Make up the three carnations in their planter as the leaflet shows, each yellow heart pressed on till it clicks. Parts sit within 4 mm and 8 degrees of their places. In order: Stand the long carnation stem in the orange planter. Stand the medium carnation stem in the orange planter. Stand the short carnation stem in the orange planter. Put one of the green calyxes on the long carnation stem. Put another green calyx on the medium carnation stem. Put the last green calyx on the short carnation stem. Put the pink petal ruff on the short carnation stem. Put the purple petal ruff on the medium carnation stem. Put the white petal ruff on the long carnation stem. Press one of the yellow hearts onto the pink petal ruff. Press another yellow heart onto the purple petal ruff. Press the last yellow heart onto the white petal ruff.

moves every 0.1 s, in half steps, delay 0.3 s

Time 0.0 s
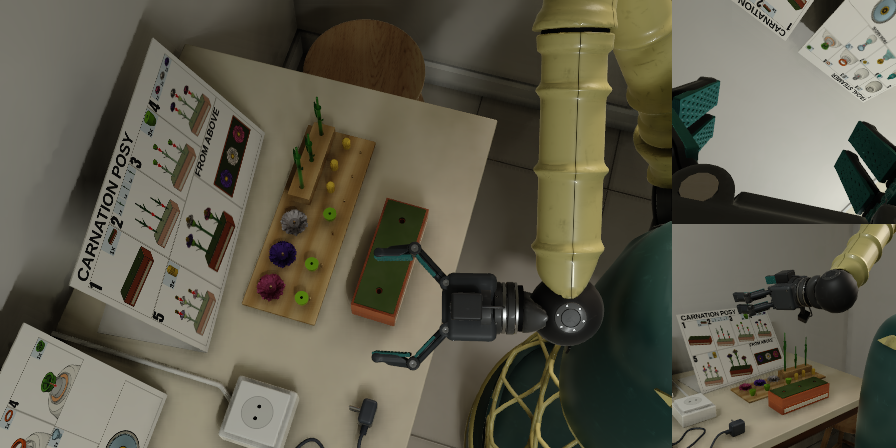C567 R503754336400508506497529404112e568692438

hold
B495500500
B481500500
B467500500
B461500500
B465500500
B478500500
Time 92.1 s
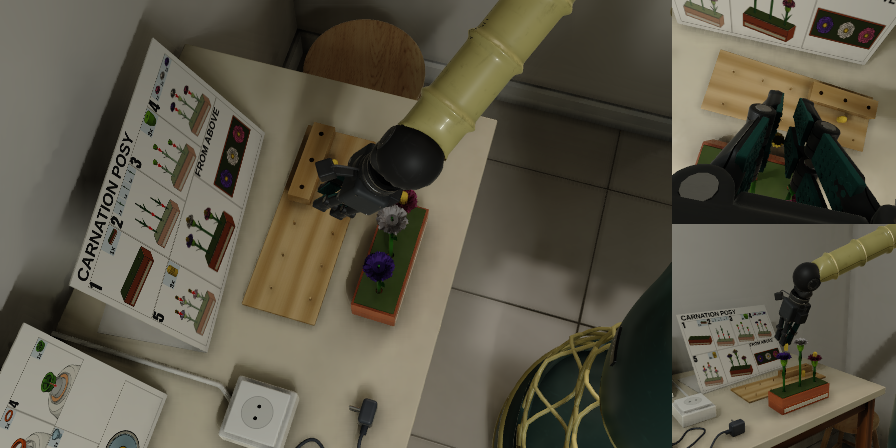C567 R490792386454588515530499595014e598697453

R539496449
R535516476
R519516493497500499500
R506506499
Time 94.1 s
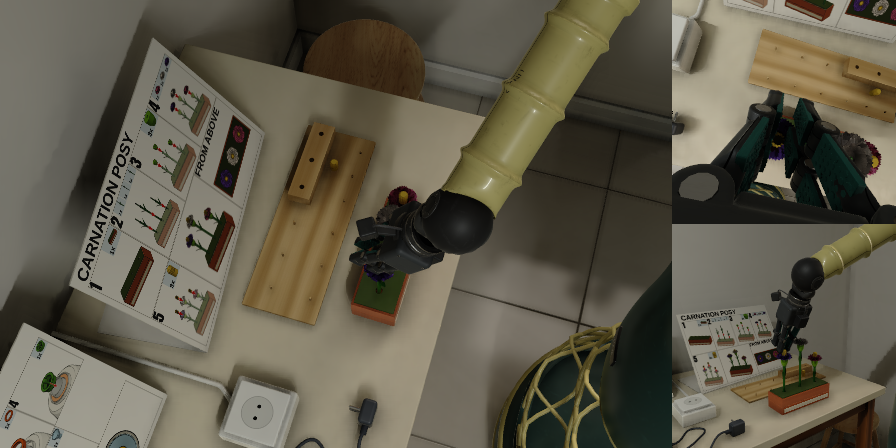C567 R502793368455588515531500595014e598690442

hold
hold
R500502500
R500496500
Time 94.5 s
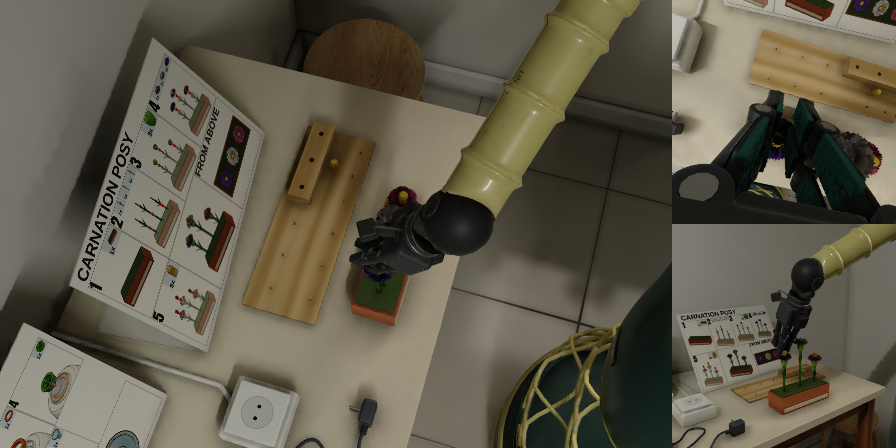C567 R502793368455588515531500595014e598690442

R500492500
R499490498
R499492498
hold
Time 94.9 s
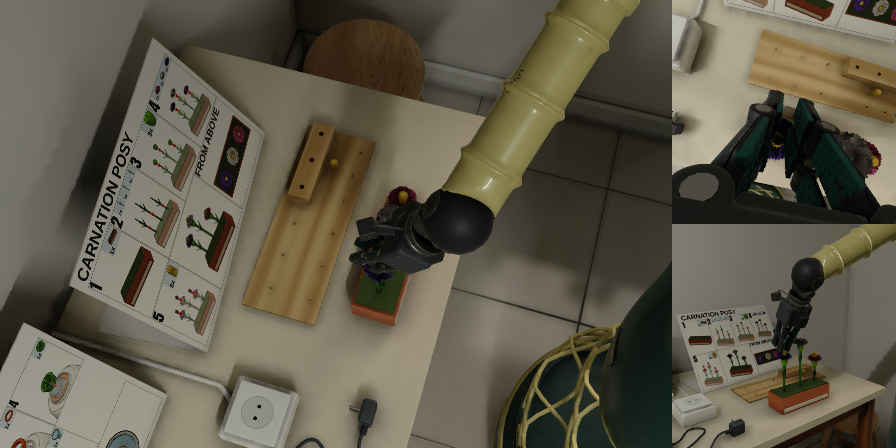C567 R502793368455588515531500595014e599690442

hold
R500500500
hold
R500504500
R500508500
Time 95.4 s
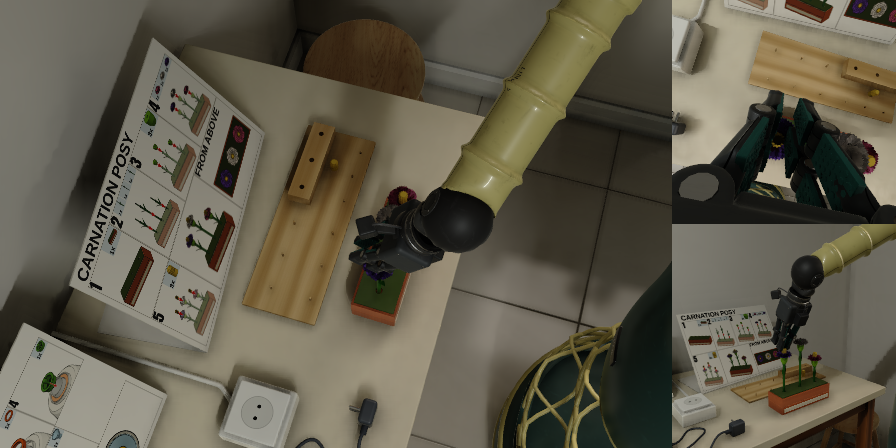C567 R502792368455588515531500595014e599690442

R500508500
hold
R502502499
R502502499500500500514
R500500500500500500511
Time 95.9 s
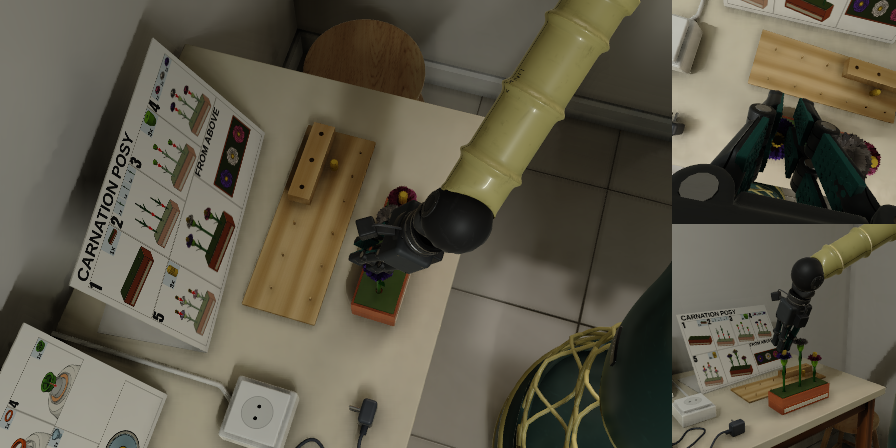C567 R502793368455588515531500595014e598690442

hold
R500500500
R499496498
R500474500e508500507
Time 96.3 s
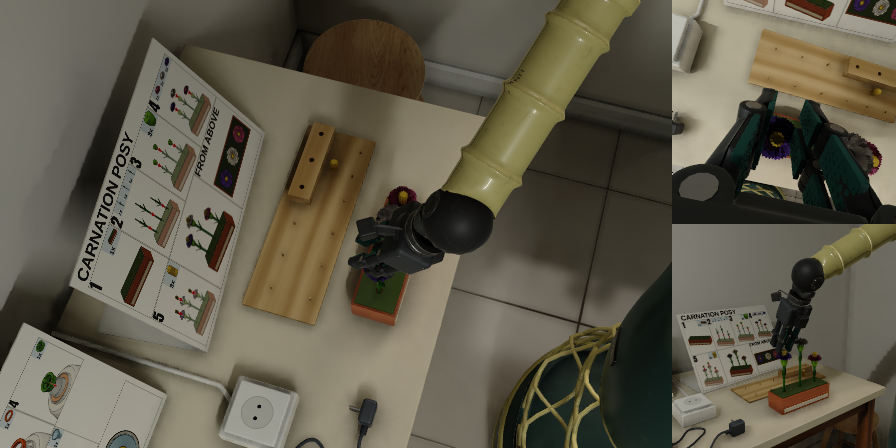C567 R502793368455588515531500595025e598690442

R498450505e521500514
R496438522e530502523
R493444539501500502500e532508533
R487474563e528518546
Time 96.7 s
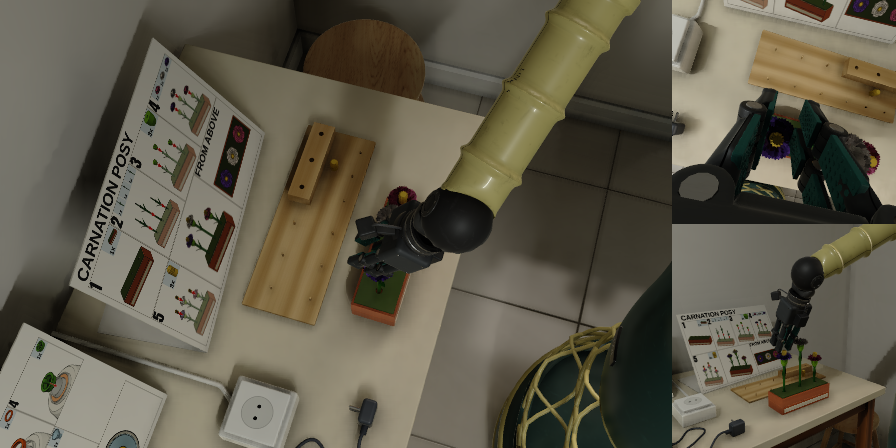C567 R502790368455588515531500595025e601690443

R482504583501500502500e522528556
R479530591502500504500e514534558
R482546592e511536557
R483558587502500504500e506536553
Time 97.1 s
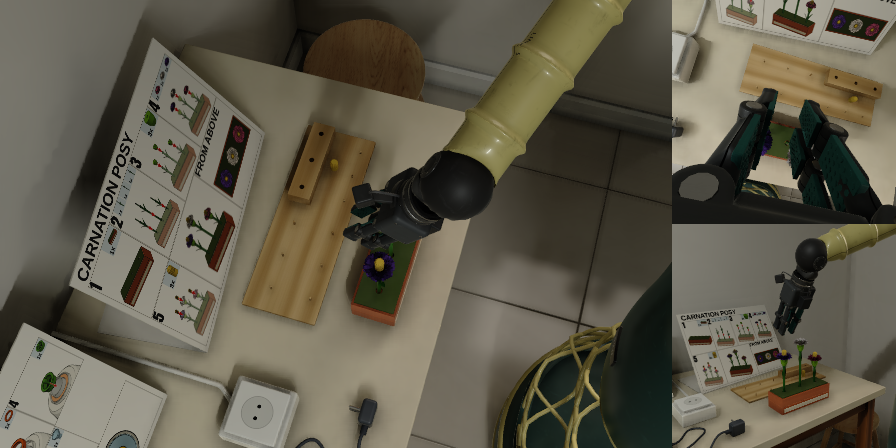C567 R500781378454588515531500595025e607694453

R483562582502500504500e505536549
R483566582e501538547
R484568580502500504500e500540545
R485572577e499542543
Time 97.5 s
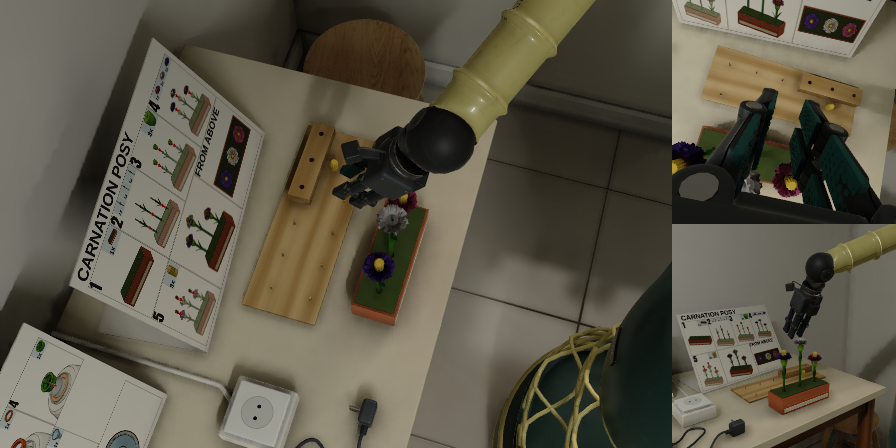C567 R496791398452586515531500595025e608702465

R485574573504498503500e496544540
R486576570e493544539
R486576565502500504500
R490568552
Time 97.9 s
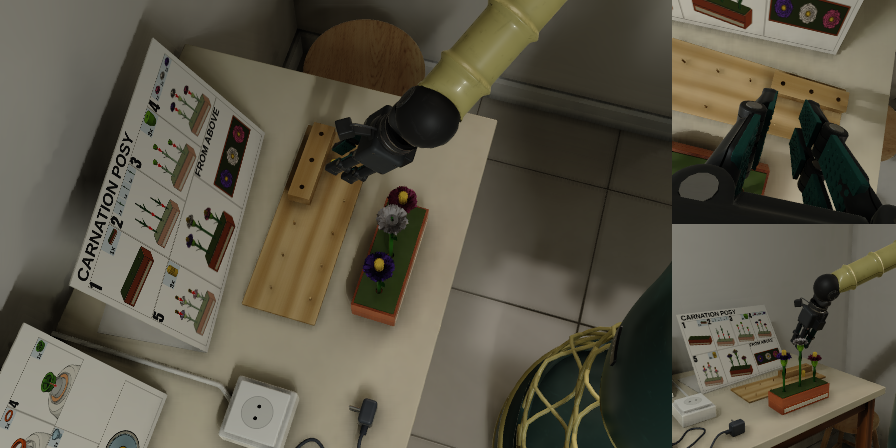C567 R492807415451586516530500595025e608711475

R495552534
R498528514
R499508503
hold
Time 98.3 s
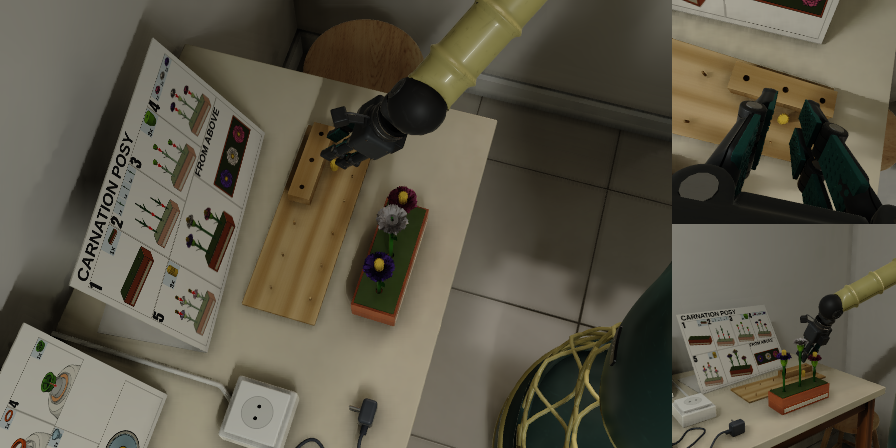C567 R490822427449585516530500595025e606719481

hold
hold
hold
R489514501500498500500
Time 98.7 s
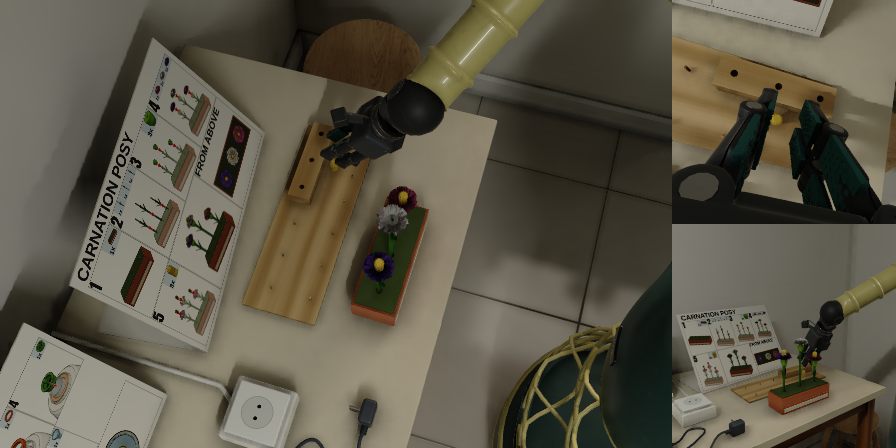C567 R490824429449584516530500595025e605719481

R477530503e473518505
R473536505
R479532504
R487522502
R491512500
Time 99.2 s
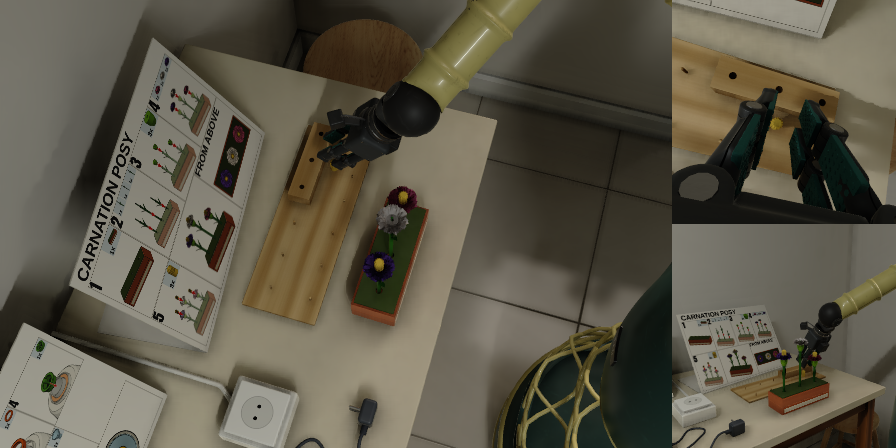C567 R486828429449585516529500596025e601722481

R496506500
R500502500
hold
R502498499501500502475
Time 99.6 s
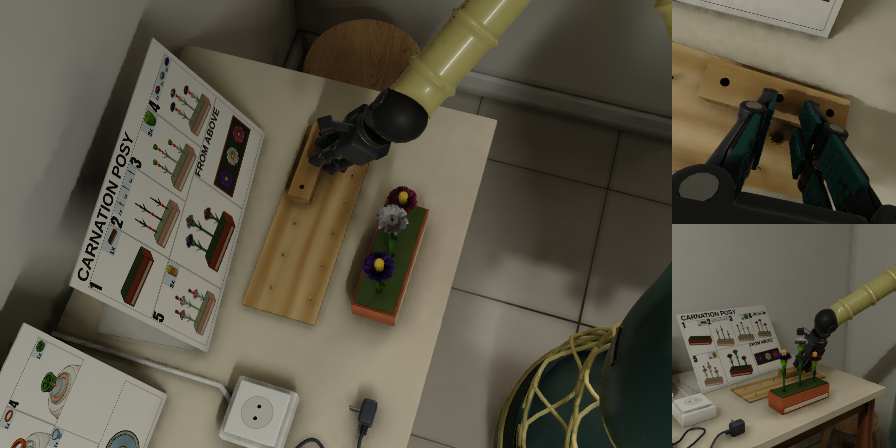C567 R484833430449585516529500596025e598723481

hold
hold
hold
hold
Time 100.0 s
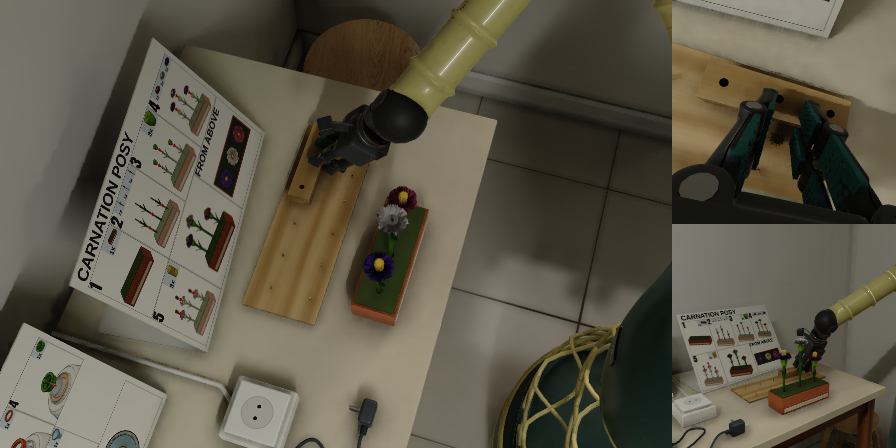C567 R484833430448584516529500596019e598723481

hold
R499476498
R502450495
R509426482e531472491
R515414468e534466487
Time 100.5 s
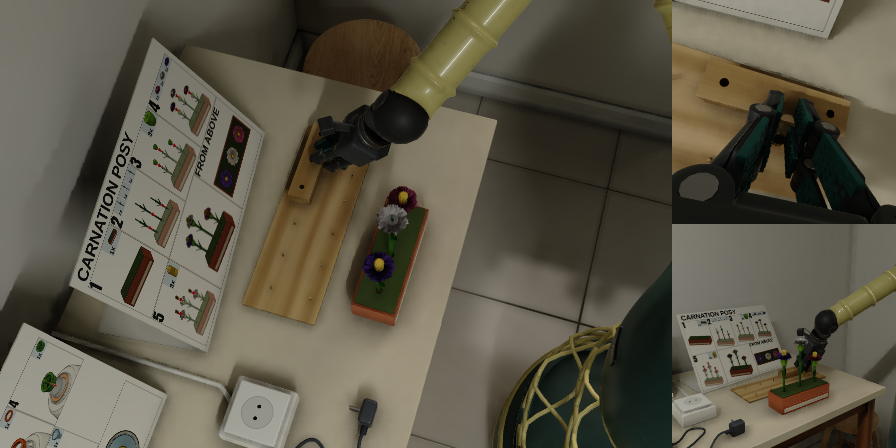C567 R484832430448584516529500596014e599722480

R519412459e532460479
R522416451e529460474
R526422444499502498500e526460471
R528424441e523460470
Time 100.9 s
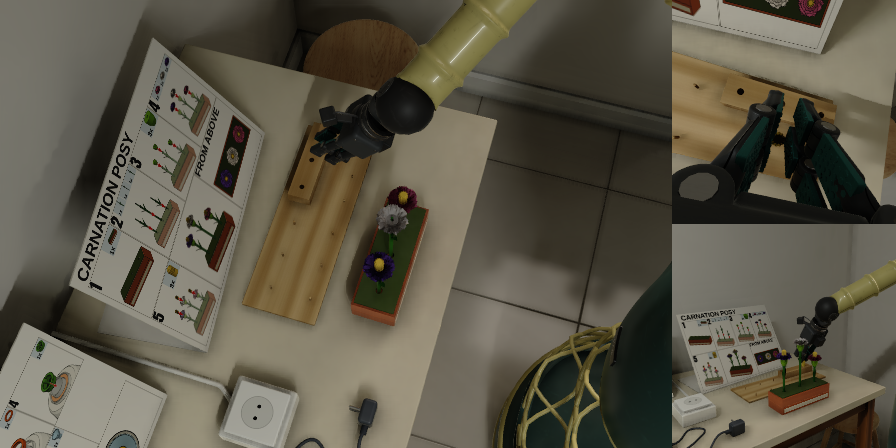C567 R486816425448584516529500596014e606715478

R531424437e523460470
R532426435e521462467
R532430435e520464465
R531434433500502500500e520464463
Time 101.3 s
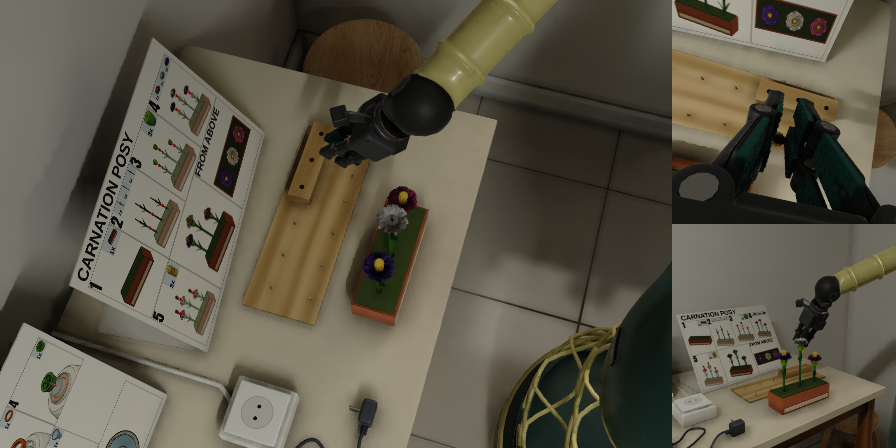C567 R492799413449584516530500595014e611706471

R532436430e518462460
R533442427e506478477
R534450429e494494492
R531468437e492492488
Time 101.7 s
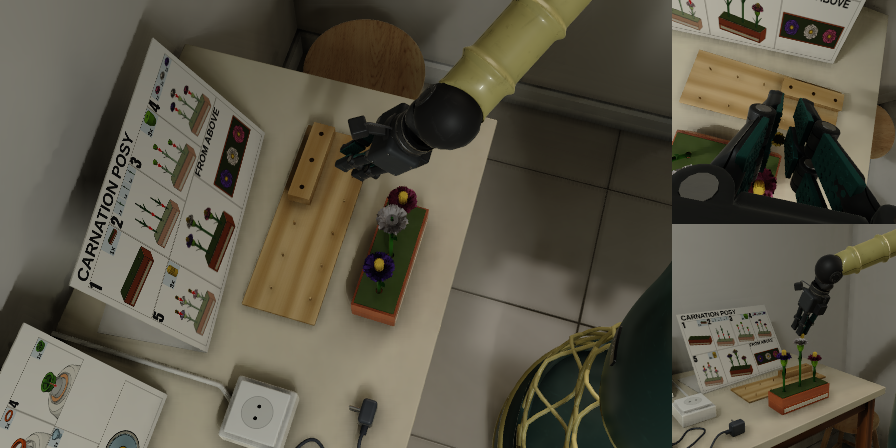C567 R499784399449584517531500595014e616698463

R521492453
R513510469
R506514486
hold
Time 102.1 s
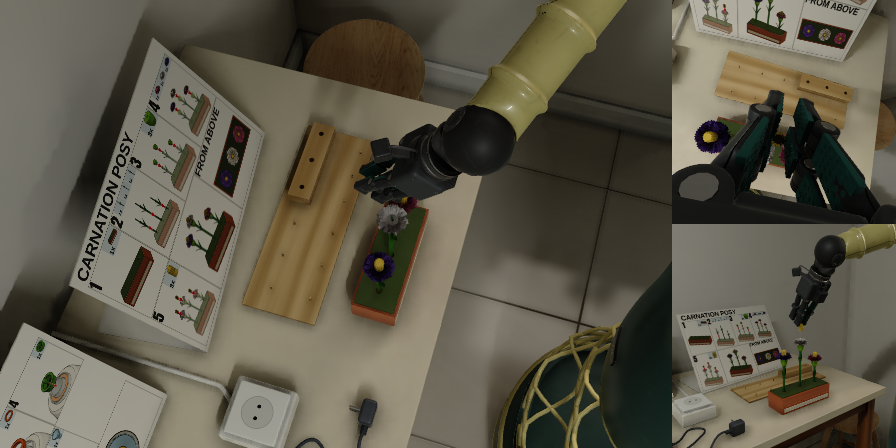C567 R506775386449584517531500595014e615696460

hold
hold
R500512500
R502524499
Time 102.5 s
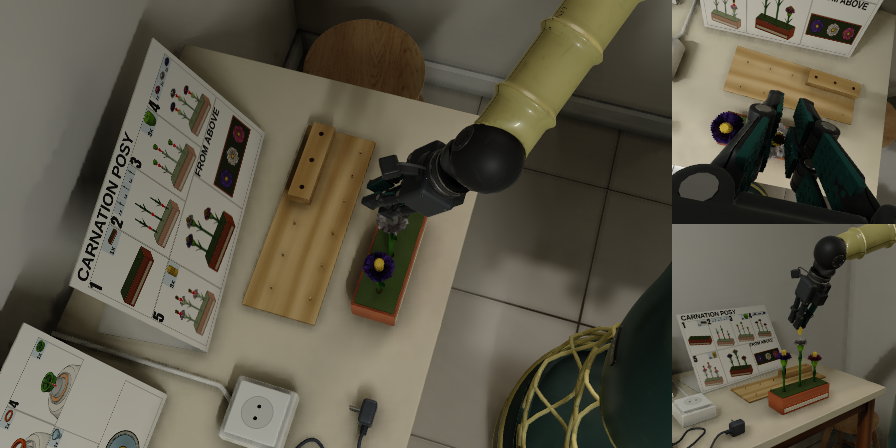C567 R507777383449584517531500595014e614695459

R502524499
R502518499
R502514499
R500514500e491506505
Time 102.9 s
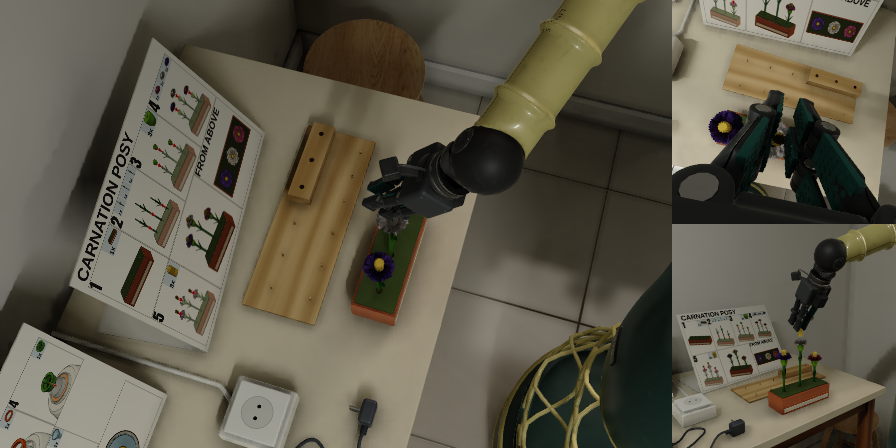C567 R507780383449584517531500595014e613695458

R499512498
R500512500
R502508499
R502508499
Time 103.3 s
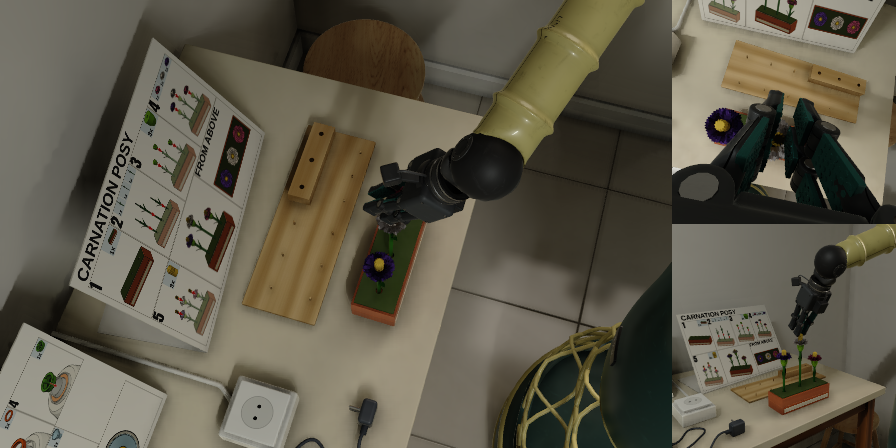C567 R507784383449584517531500595014e612696459

hold
R498510501
hold
hold
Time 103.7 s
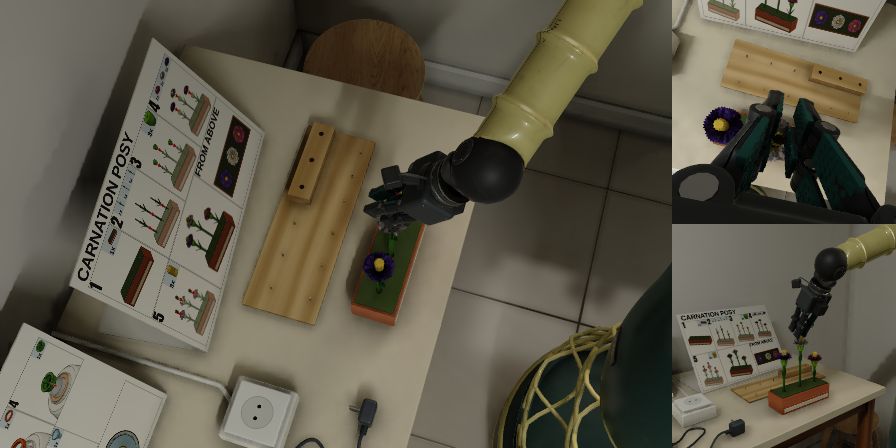C567 R508784383448584517531500595014e612696458

R498504501
R498498501
R499494498
R499490498
hold
R500496500
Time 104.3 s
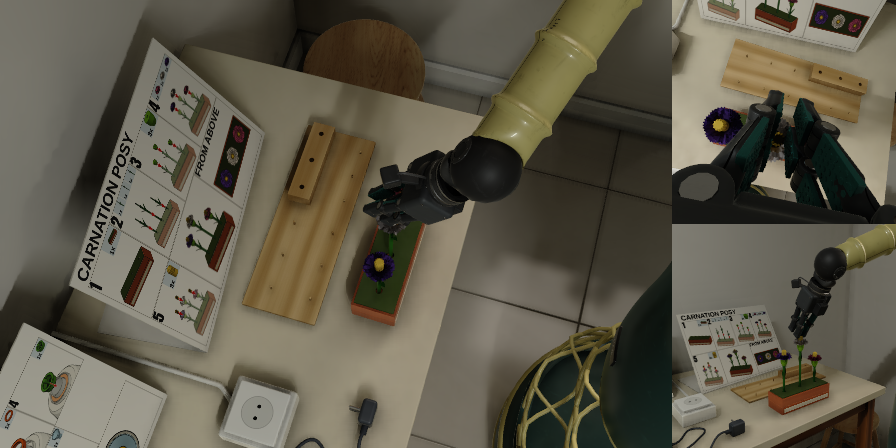C567 R507784383449584517531500595014e612696458

hold
hold
R500504500
R500508500
R502508499
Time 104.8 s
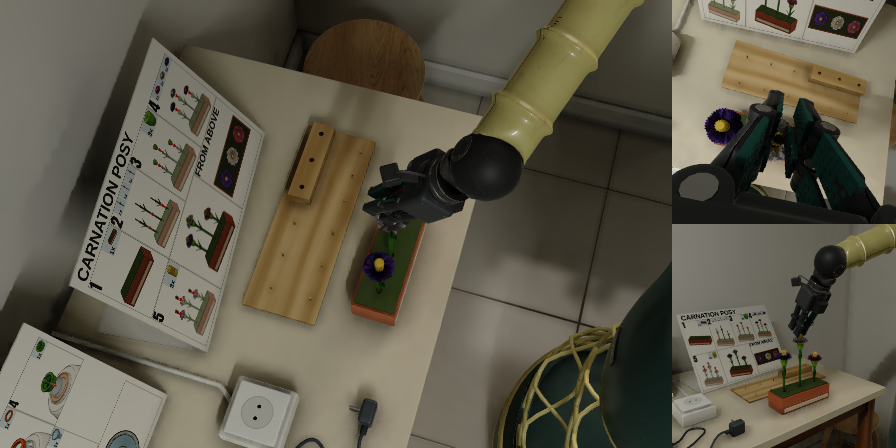C567 R507783383449584517531500595014e612695458

R502504499
hold
R499502498500500500514
R499502498500500500511
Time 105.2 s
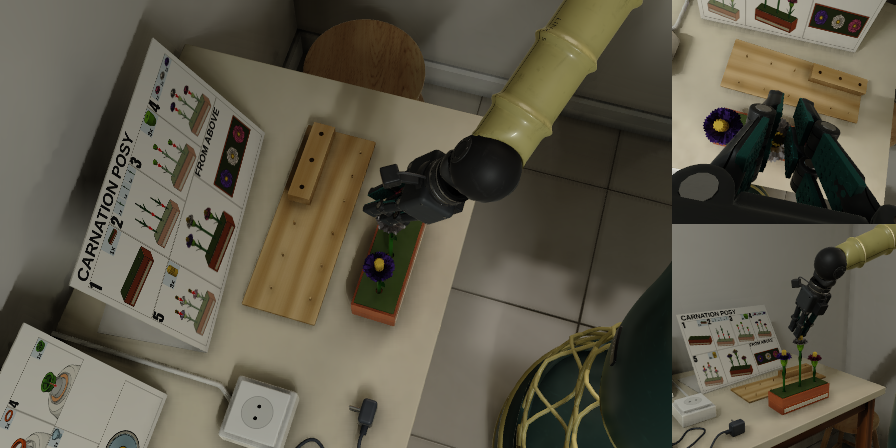C567 R508784383449584517531500595014e612695458

hold
hold
R500494500500500500528
R500472500499500498500e510504506
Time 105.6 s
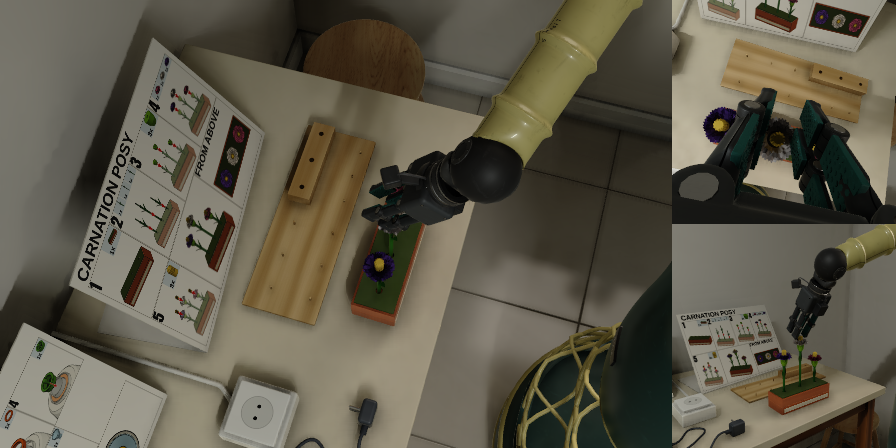C567 R508785383449584517531500595025e612695458

R505446497498500496540e516506514
R525428492496502488540e507522532
R544428485493502481540e507520532
R551448481493500481533e515508517
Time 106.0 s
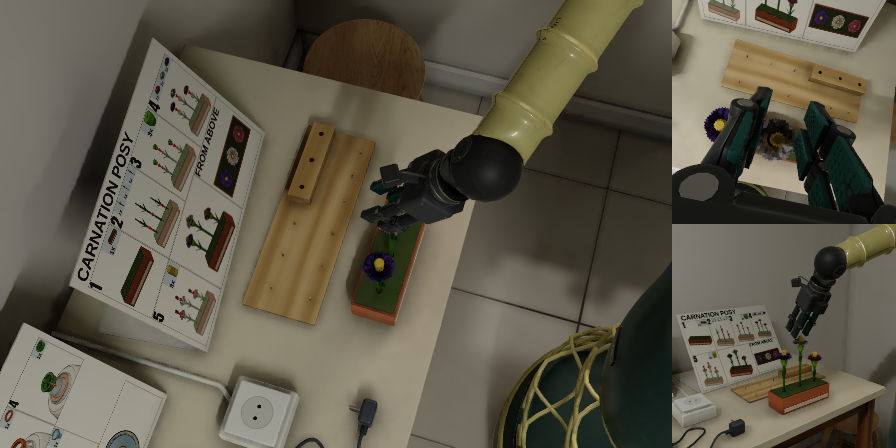C567 R508781383449585517531500595059e614696459

R551466481495500485500e518498504
R533484486e511498499
R512496496500500496500
hold
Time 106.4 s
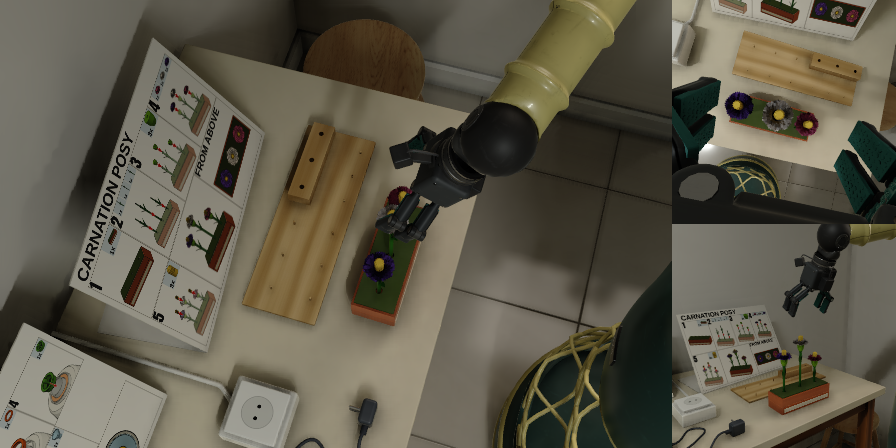C567 R517768380459590513532501595112e617698464

R499502498
hold
hold
hold
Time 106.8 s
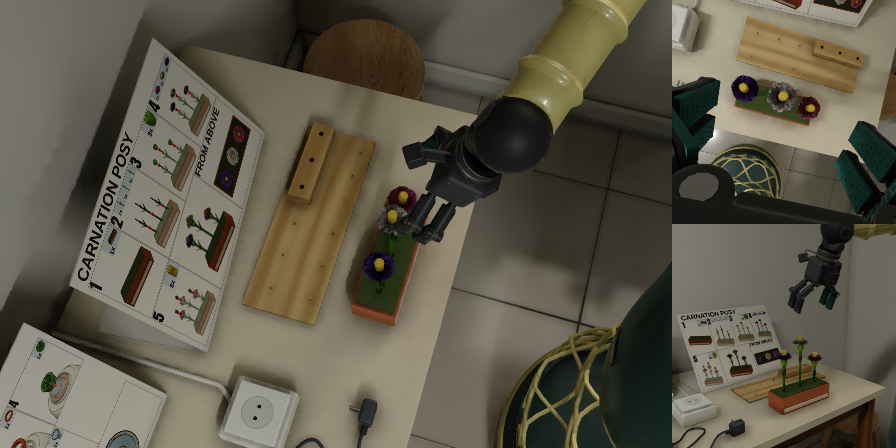C567 R519766379462592513532500595112e617698464

hold
hold
hold
hold
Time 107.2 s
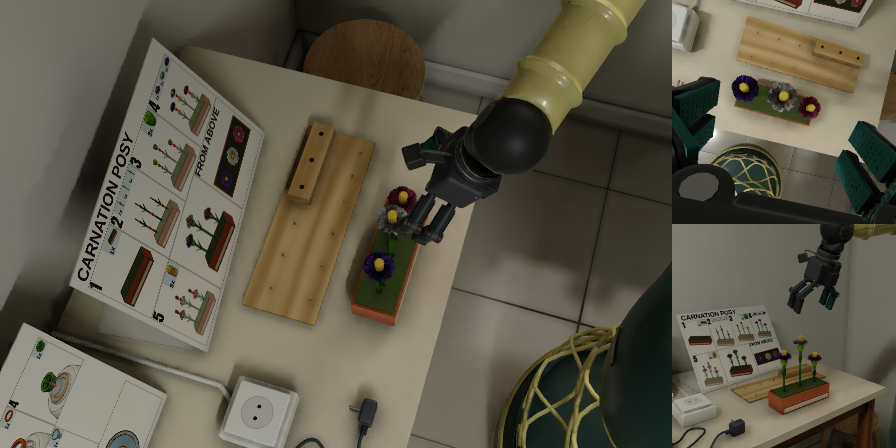C567 R519766379462592513532500595112e617698464

hold
hold
hold
hold
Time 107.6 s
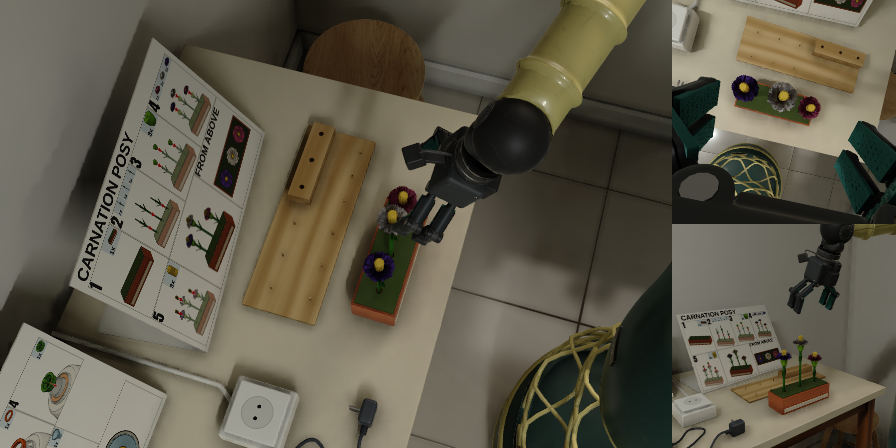C567 R519766379462592513532500595112e617698464

done
